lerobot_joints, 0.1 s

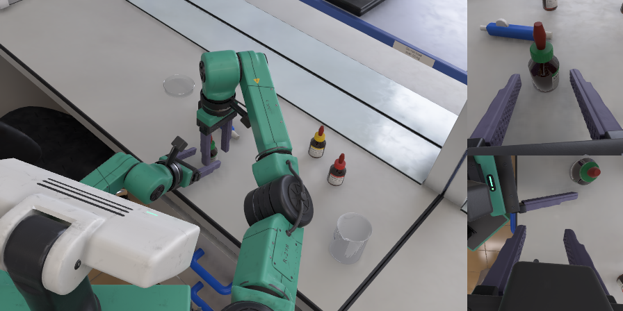R joints 80 19 -45 44 -129 110 149, 573 -164 136, 0 0 -100, 71 -71 0, 48. L joints 53 3 -54 54 -146 27 8, 649 -139 36, 73 -52 -44, -58 -82 0, 62. Torso joints 732. Camera -187 -139 949, 68 -6 -73, -3 -100 5
{"right_j1.pos": 80.4, "right_j2.pos": 19.3, "right_j3.pos": -44.5, "right_j4.pos": 44.1, "right_j5.pos": -128.9, "right_j6.pos": 110.3, "right_j7.pos": 148.7, "right_grip.pos": 60, "left_j1.pos": 52.8, "left_j2.pos": 2.9, "left_j3.pos": -54.1, "left_j4.pos": 54.3, "left_j5.pos": -145.9, "left_j6.pos": 26.6, "left_j7.pos": 8.2, "left_grip.pos": 77, "t1.pos": 732.1}

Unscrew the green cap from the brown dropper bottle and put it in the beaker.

{"right_j1.pos": 80.4, "right_j2.pos": 19.4, "right_j3.pos": -44.5, "right_j4.pos": 44.1, "right_j5.pos": -128.9, "right_j6.pos": 110.4, "right_j7.pos": 148.8, "right_grip.pos": 60, "left_j1.pos": 56.0, "left_j2.pos": -2.2, "left_j3.pos": -55.8, "left_j4.pos": 41.7, "left_j5.pos": -138.7, "left_j6.pos": 20.1, "left_j7.pos": 1.3, "left_grip.pos": 68, "t1.pos": 732.1}
